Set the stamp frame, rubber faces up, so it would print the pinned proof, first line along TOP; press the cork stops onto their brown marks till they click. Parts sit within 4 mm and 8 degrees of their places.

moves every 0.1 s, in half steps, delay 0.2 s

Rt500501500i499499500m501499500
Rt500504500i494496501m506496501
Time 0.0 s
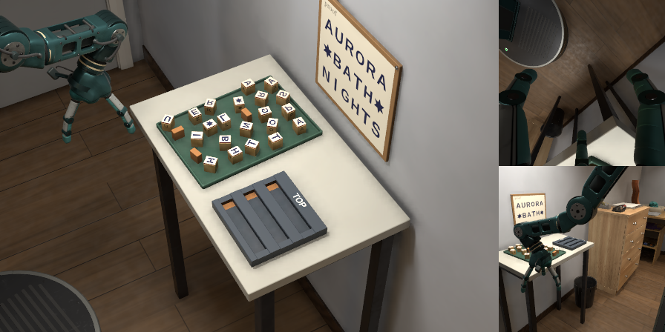C548 R403839589500600500576500565148t500416653i573542653m427542653e373756558

Rt500523506i480489505m520489505
Rt500529507i480489505m520489505
Rt500529505i480489503m520489503
Rt500533500i480489501m520489501
Rt500536495i480489500m520489500
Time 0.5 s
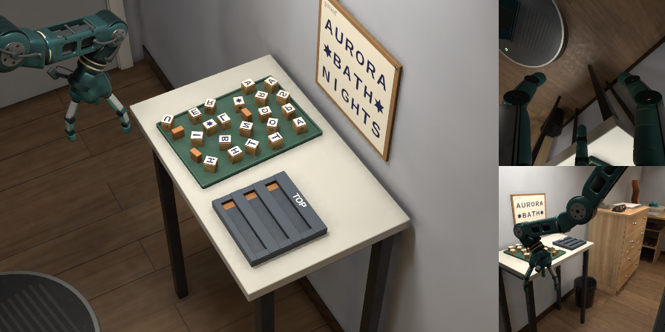C548 R403839589500600500576500565117t500434657i558534656m442534656e373756558

Rt500536490i481489498m519489498
Rt500534485i486492497m514492497
Rt500531482i490494497m510494497
Rt500528478i493496497m507496497
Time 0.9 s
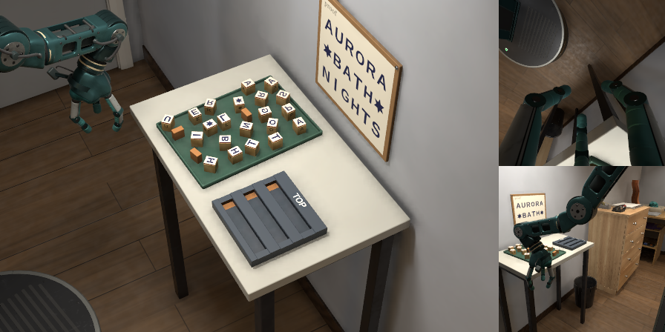C548 R403839589500600500576500565054t500477655i536521657m464521657e373756558

Rt500523479
Rt500519481
Rt500515483i499499499m501499499
R504500499502504498500t500511483
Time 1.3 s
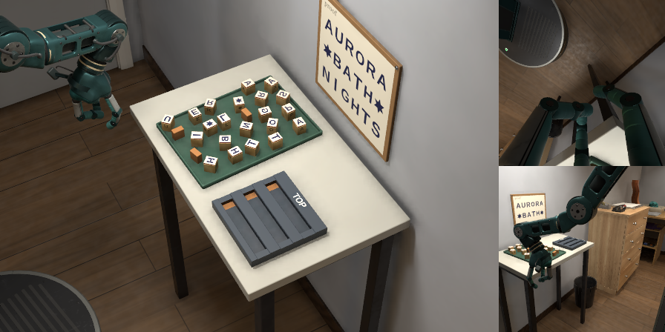C548 R403839589500600500576500565032t500516627i525514653m475514653e373756558

R512498500503512495500t500505489
R530490497510534488500
R554480493519560478500t500499496
R568468482524580475500t500499496
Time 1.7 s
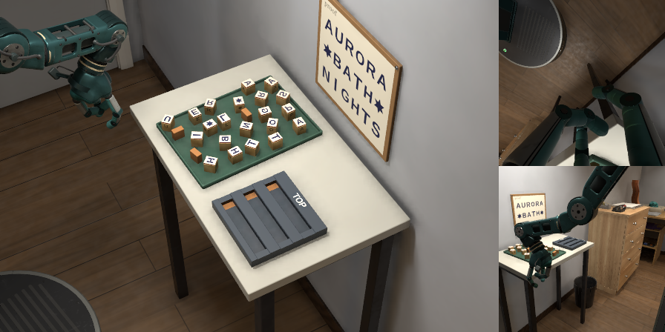C548 R404839589502600501579498561039t500529610i524514653m476514653e373756557

R570454471528592477500t500500496
R562440461531596480500t500500496
R549428455532596486500
R532416450535594492500t500500499
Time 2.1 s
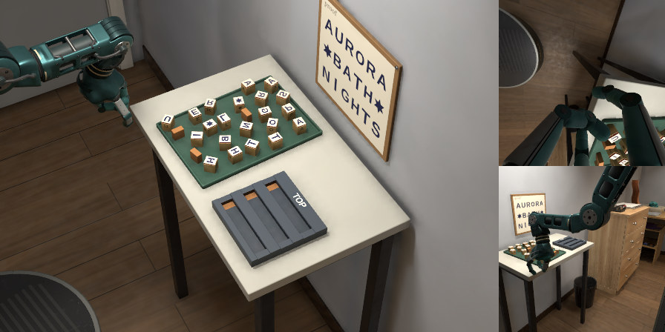C548 R418832586522597511597477509039t500528605i524514653m476514652e368762546

R515408449538590497500
R502406451541582501500t500500501
R490408457540572505500t500500501
R485426470531552505500t500501502
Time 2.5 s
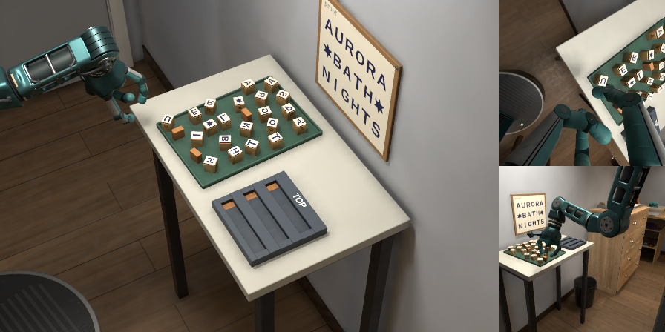C548 R426814576537592514576479439039t500529603i524514652m476514652e357766534

R489456484519530503500
R495482493508514501500t500501502
R500494498
R500500500500500500500t500500501
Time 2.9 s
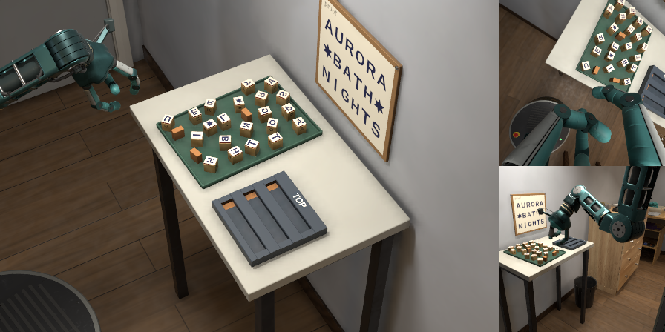C548 R424799569540589520546499411040t500529605i524514652m476514652e348768529

hold
hold
B502500496
B508500487
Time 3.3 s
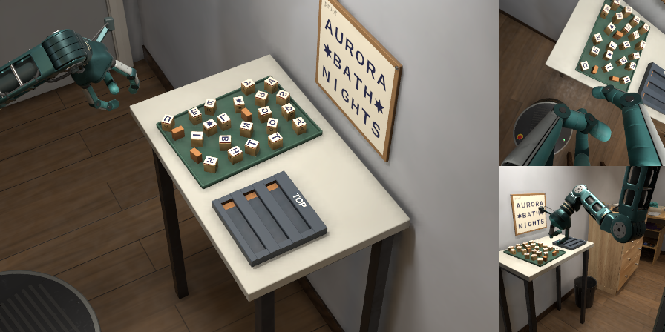C548 R424798569541589520544500410040t500530606i524514652m476514652e347768529

B517500473
B526499460
R507504503 B533498448
B538498439
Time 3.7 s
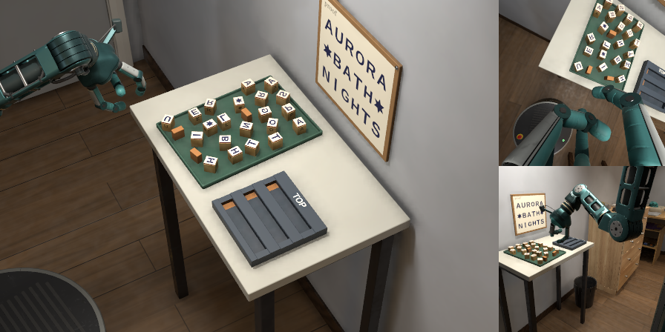C548 R432798565542589517538500407040t500530607i524514652m476514652e353768531

R504502499 B543497433
B546497427
B548497425
R502500498 B548497425
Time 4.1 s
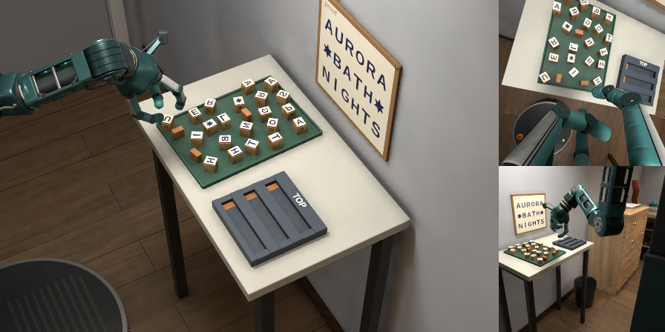C548 R452798555545589510521500402040t500530607i524514652m476514652e366768535

B547497426
B543497432
B538497440
B532498450
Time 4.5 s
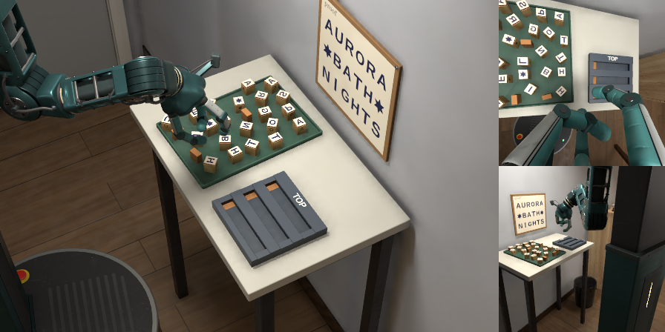C548 R476798537545589499499500400040t500530607i524514652m476514652e386768537

R496498501 B525499462
B517499474
B509499486
R496498503
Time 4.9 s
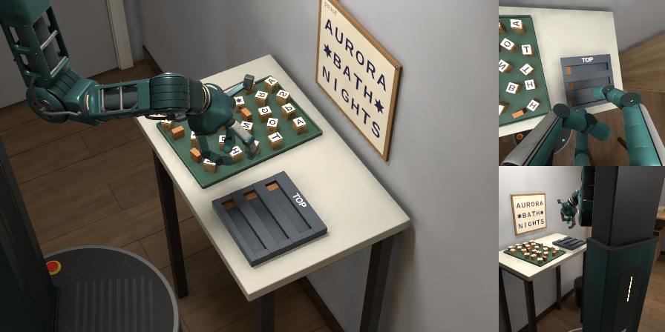C548 R488798524545589493485500401040t500530607i524514652m476514652e401768535

hold
hold
hold
hold
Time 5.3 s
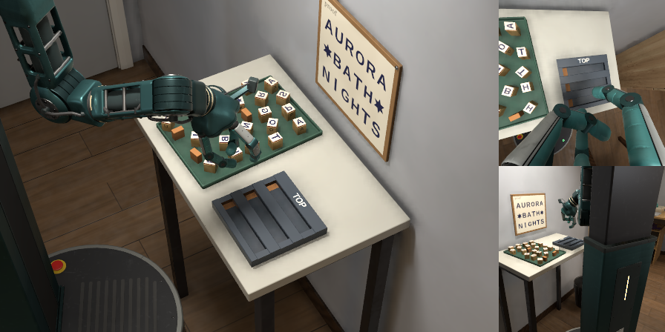C548 R488798523545589493484500401040t500530607i524514652m476514652e403768535

hold
hold
hold
R498500502 B500500500
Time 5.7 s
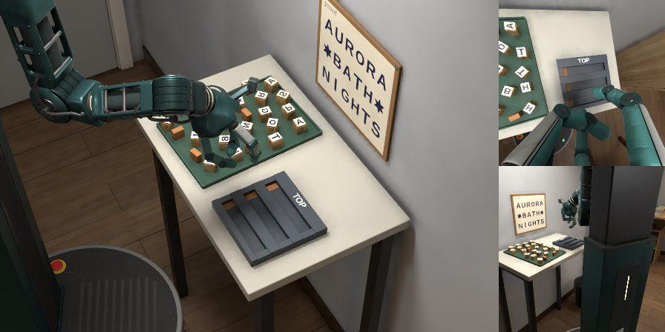C548 R489798522545589493484500401040t500530607i524514652m476514652e403768535

R499502508498498502500
R501506520499494504500
R503514550495488507500
R504522581490482512500
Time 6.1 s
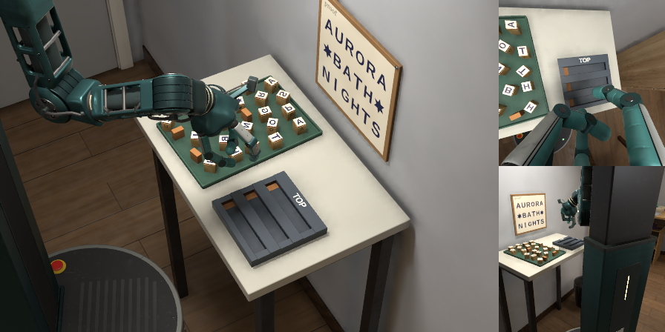C548 R489799524544590493486499401040t500530606i524514652m476514652e403768535

R502528603487478517500
R502530617487474519500
R505534621487474517500
R505534621485474517500
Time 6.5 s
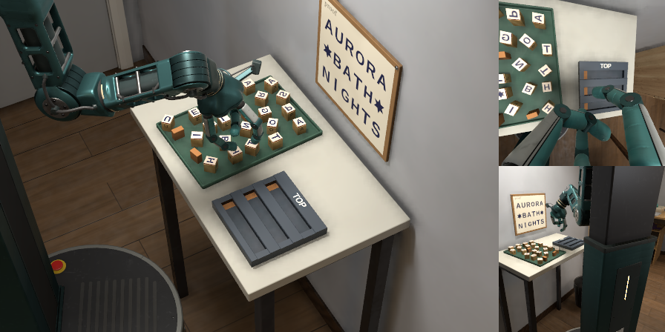C548 R489804542536593491499490400040t500530607i524514652m476514652e404768536

R503532621484474515500
R503532621484476515500
R503534621482476513500
R503534621482476513500
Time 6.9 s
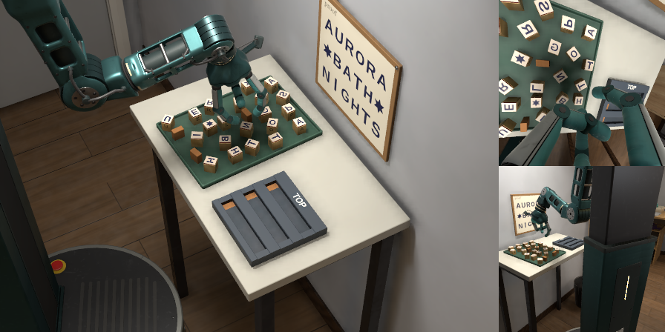C548 R489811568527595485520479404040t500530607i524514652m476514652e413767541

R503534621482476511500
R503532619481478509500
R503532609483480507500
R502532593487482506500
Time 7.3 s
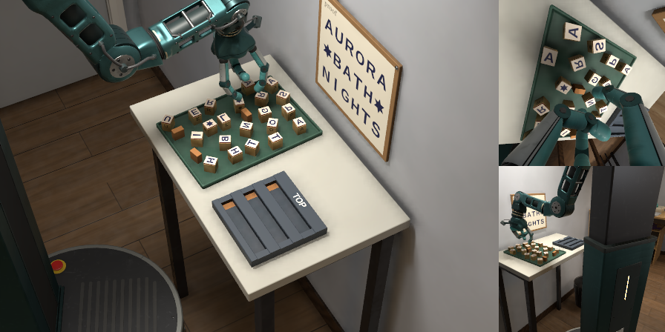C548 R489819594522594474538467414040t500530607i524514652m476514652e427761555

R499526561493488505500
R499518531496494503500
R499512508
hold
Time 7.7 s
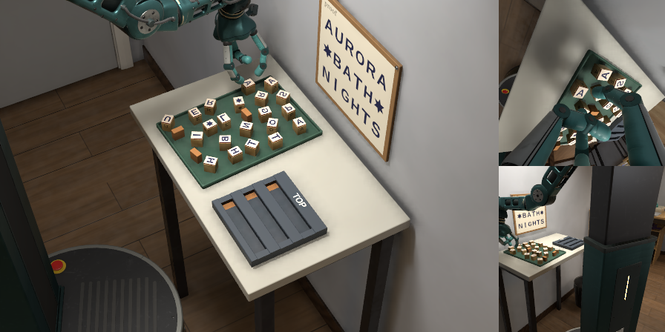C548 R490825612521592467549461422040t500530607i524514652m476514652e438748574

hold
hold
R498510500500498500500
R496518501
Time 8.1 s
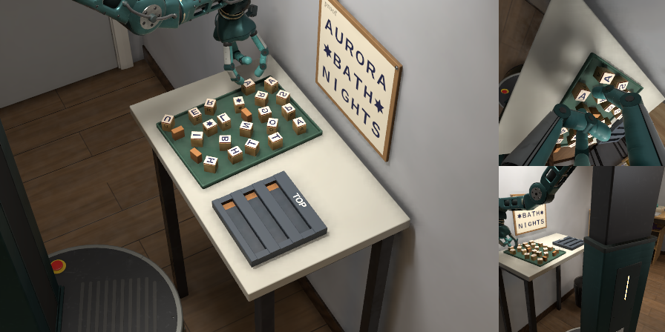C548 R489826612521592467549461422040t500530607i524514652m476514652e439748575

R496520501
R500518500
R500514498
R500508500
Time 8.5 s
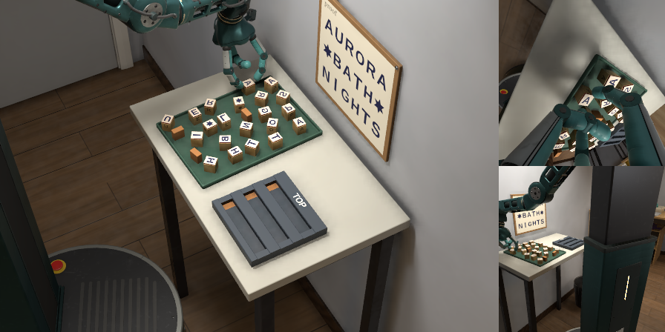C548 R489829612521592467550461423040t500530607i524514652m476514652e439747575

R500504500
hold
hold
hold
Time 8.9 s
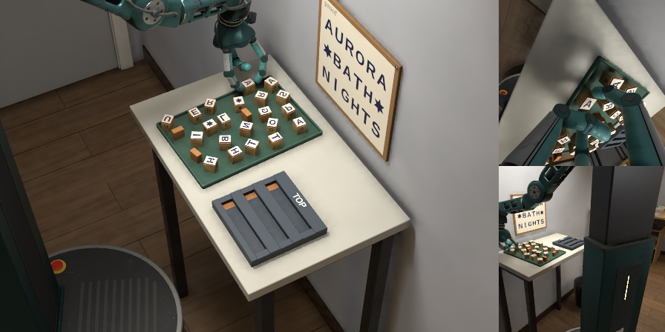C548 R489831612521592467550461423040t500530607i524514652m476514652e440746576

Ri492495500m508495500
Ri492495502m508495502
Ri492495501m508495501
Ri491495500m509495500
Ri489494498m511494498
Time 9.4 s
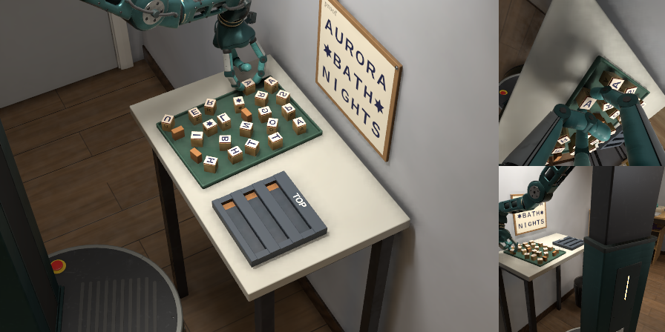C548 R489831612521592467550461423034t500530607i520512653m480512653e440746576

Ri488493497m512493497
hold
hold
Ri489494496
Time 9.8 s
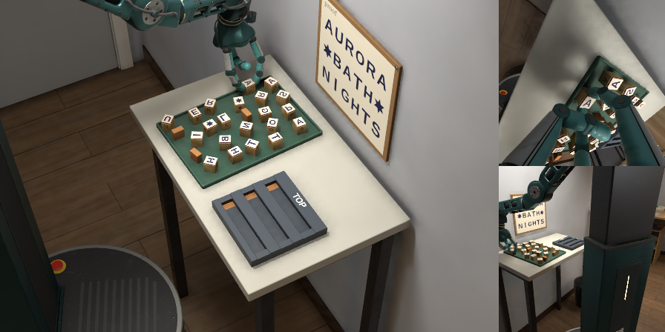C548 R489830612522592467550461423032t500530607i519511656m481511656e440746576

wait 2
R500494498
R500480498
R501464496
R505456485
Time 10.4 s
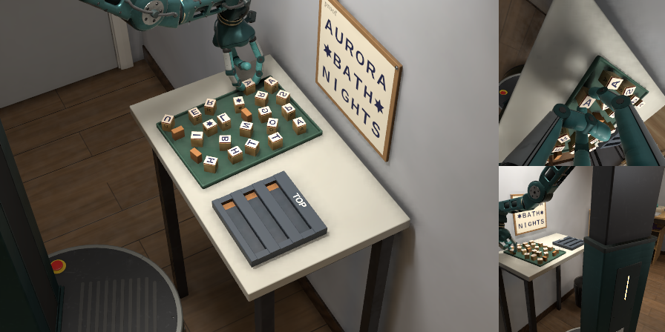C548 R489830612522592467550461423032t500530607i519511657m481511657e439747576

R510464454
R518476420500502500500
R528488392500504502500
R533496374
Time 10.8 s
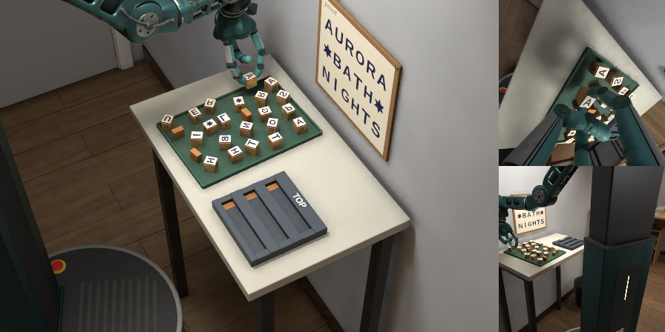C548 R490822607522592468550461422032t500530607i519511657m481511657e437751570

R534500368498504500500
R534500368498504500500
R534500370500504500500
R534500370500504500500
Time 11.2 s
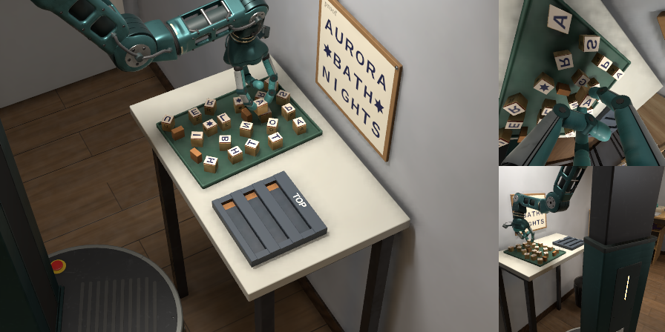C548 R497820582520593468548462421032t500530607i519511657m481511657e435757557

R534500368
R534500368498504500500
R534500368
R534500368500504500500
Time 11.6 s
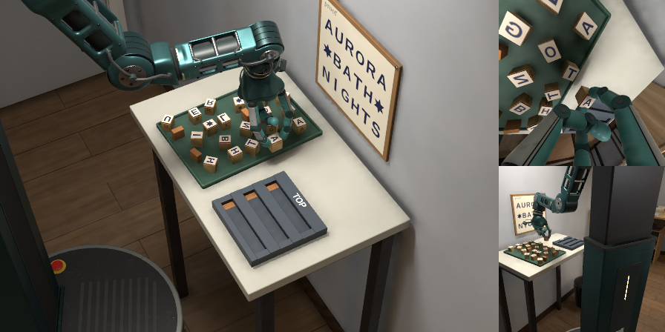C548 R505820550519593468546463419032t500530607i519511657m481511657e438758542

R534500370
R533498376500504498500
R525498400
R518500428498502500500
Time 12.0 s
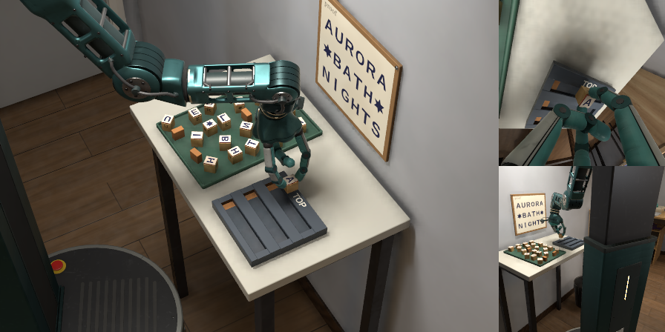C548 R513821521518593468544463418032t500530607i519511657m481511657e446753531

R512508461
R504516487
R500522500
R500520500
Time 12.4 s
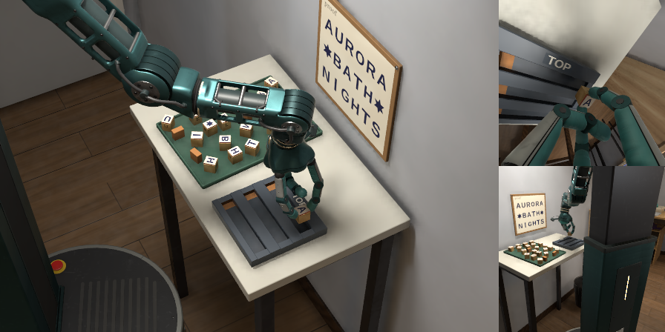C548 R516821508518593468543463418032t500530606i519511657m481511657e450749526

R500512500
hold
hold
hold
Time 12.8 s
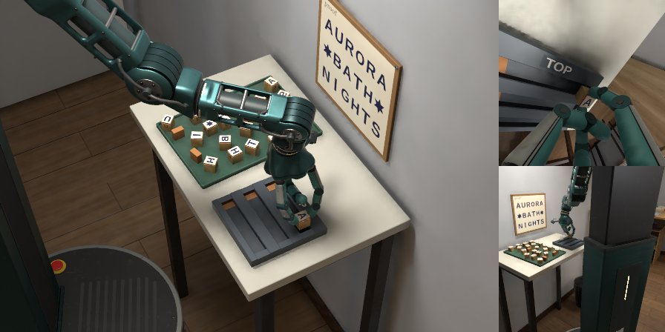C548 R516825508518593467543463418032t500530607i519511657m481511657e451748526

R500502500500498500500
R500506500500496502500
R502510498
R502512498
